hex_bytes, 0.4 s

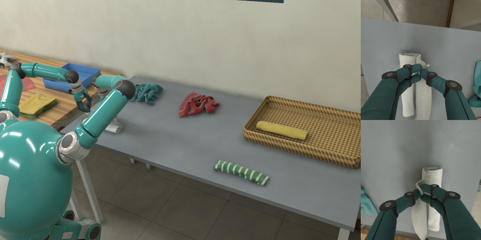R -474 1060 1662, 8 98 16, -49 18 -85, 0, tips 0 -7 143, 12 6 144, -12 6 145. L -638 1068 1753, 9 98 17, 49 -19 85, 0, tips 0 7 143, 12 -6 144, -12 -6 144. Base. Camera 1153, -5 56 82, 100 10 0

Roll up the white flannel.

7FE95A7DA8D18047FCFFF8008008008008008008008008008046D77DE72B8057FEFFF8008008008008127FB800800800800800800
